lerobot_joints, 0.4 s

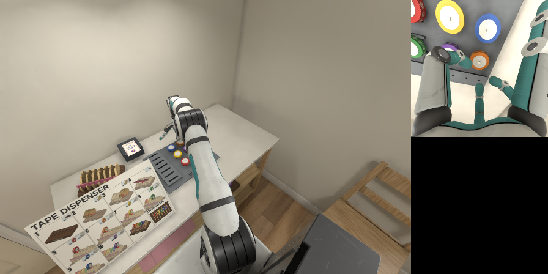R joints 24 62 52 0 66 16, 714 -288 866, -1 0 -100, 77 -64 0, 44, tips 0 -34 135, 114 -37 128, 16 23 133, -17 23 134, -113 -37 129. Torso joints 647. Base. Camera 5 129 1599, 54 -50 -68, -67 -74 0
{"j1.pos": 23.7, "j2.pos": 61.5, "j3.pos": 52.5, "j4.pos": -0.3, "j5.pos": 66.2, "j6.pos": 16.1, "grip.pos": 28, "thumb_x.pos": 0.0, "thumb_y.pos": -34.2, "thumb_z.pos": 134.8, "index_x.pos": 113.6, "index_y.pos": -37.1, "index_z.pos": 128.4, "middle_x.pos": 16.3, "middle_y.pos": 22.7, "middle_z.pos": 132.8, "ring_x.pos": -16.6, "ring_y.pos": 22.8, "ring_z.pos": 133.5, "little_x.pos": -113.1, "little_y.pos": -37.0, "little_z.pos": 128.9, "t1.pos": 646.8, "forward.pos": 0.0, "left.pos": 0.0, "turn_left.pos": 0.0}

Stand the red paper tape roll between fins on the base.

{"j1.pos": 23.7, "j2.pos": 61.6, "j3.pos": 52.5, "j4.pos": -0.3, "j5.pos": 66.2, "j6.pos": 16.1, "grip.pos": 35, "thumb_x.pos": 0.0, "thumb_y.pos": -61.5, "thumb_z.pos": 143.3, "index_x.pos": 117.2, "index_y.pos": -38.3, "index_z.pos": 124.7, "middle_x.pos": 16.1, "middle_y.pos": 22.2, "middle_z.pos": 135.1, "ring_x.pos": -11.2, "ring_y.pos": 14.8, "ring_z.pos": 129.6, "little_x.pos": -101.4, "little_y.pos": -33.3, "little_z.pos": 138.4, "t1.pos": 646.8, "forward.pos": 0.0, "left.pos": 0.0, "turn_left.pos": 0.0}
